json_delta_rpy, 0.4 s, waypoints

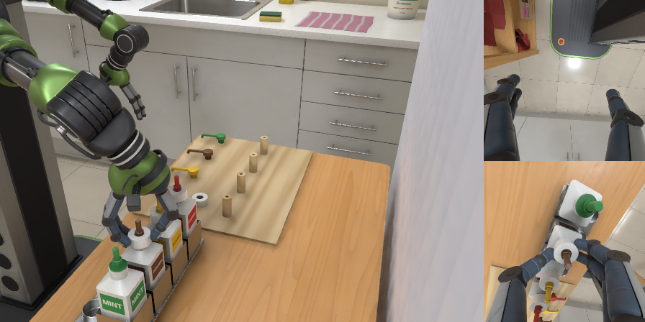R 538 -374 914, -8 -3 -100, -88 -48 8, 27, tips 0 -22 144, 12 23 146, -12 22 147. L 122 222 820, 0 0 -100, -100 0 0, 126, tips 0 75 145, 12 -74 147, -12 -74 147. Base. Camera 873 -877 1394, -27 82 -50, 95 31 1

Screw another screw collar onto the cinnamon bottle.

{"right": {"position": {"x": 1.3, "y": -0.5, "z": -0.2}, "rotation": {"roll": -0.4, "pitch": -0.9, "yaw": -26.5}, "grip": 0.10, "thumb": {"thumb_x": 0.0, "thumb_y": 12.0, "thumb_z": -3.0}, "index": {"index_x": 0.0, "index_y": -13.0, "index_z": -4.0}, "middle": {"middle_x": 0.0, "middle_y": -12.3, "middle_z": -3.3}}, "left": {"position": {"x": -0.1, "y": 0.1, "z": 0.0}}, "base": {"forward": -0.1, "left": -0.1, "turn_left": 0.0}}
